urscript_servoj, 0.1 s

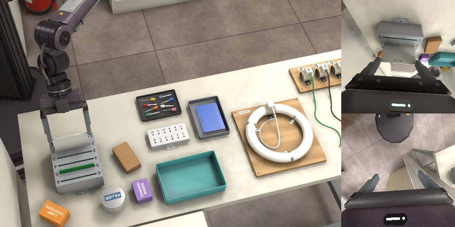R joints 165 6 -124 103 -42 67 -166, 375 18 263, 0 0 -100, 0 100 0, 110. L joints 32 101 -23 117 -65 -14 131, 495 476 129, 60 21 -77, -34 94 0, 99. Torso joints 597. Base. Camera 1220 800 1395, -54 -3 -84, -9 100 2
servoj([2.8833, 0.0965, -2.1700, 1.8043, -0.7413, 1.1687, -2.8921]) # right
rq_move(0) # right
servoj([0.5630, 1.7601, -0.3942, 2.0472, -1.1420, -0.2430, 2.2903]) # left
rq_move(26) # left
set_torso([0.597])
set_base([0.000, 0.000, 0.0000])

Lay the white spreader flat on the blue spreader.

servoj([2.8847, 0.0957, -2.1707, 1.8020, -0.7416, 1.1715, -2.8935]) # right
servoj([0.5284, 1.7284, -0.2480, 2.0199, -1.2677, -0.2264, 2.2665]) # left
rq_move(47) # left
set_torso([0.596])
set_base([0.000, 0.000, 0.0002])
